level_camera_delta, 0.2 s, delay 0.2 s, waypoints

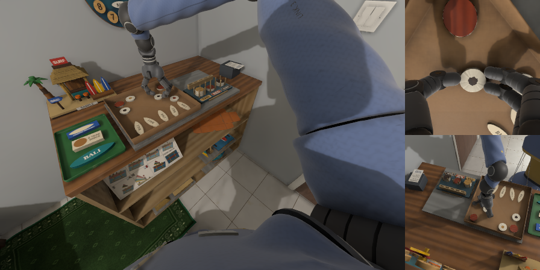R -251 425 688, -1 100 0, 99 1 -15, 40, tips 0 -32 159, 15 29 160, -15 32 160. Base. Camera 455, 0 74 67, 100 0 0

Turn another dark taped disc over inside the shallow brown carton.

R500494501500500500484t500506498i500498499m500494498 B500500500
